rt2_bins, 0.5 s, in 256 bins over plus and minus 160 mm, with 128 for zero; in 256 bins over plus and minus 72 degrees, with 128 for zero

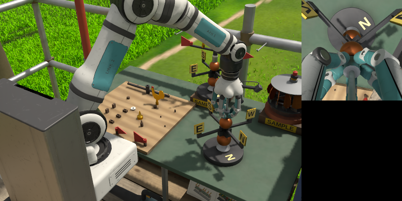R 538 -244 198, 0 0 -100, -76 65 0, 22, tips 0 -19 147, 18 -6 147, 11 15 147, -11 15 147, -18 -6 147. Base. Camera -421 -590 901, 68 49 -54, 56 -83 -5

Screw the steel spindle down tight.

0 128 128 128 128 128 74 246 128 129 128 126 128 128 127 127 128 129 127 127 129 129 127 128 128 128
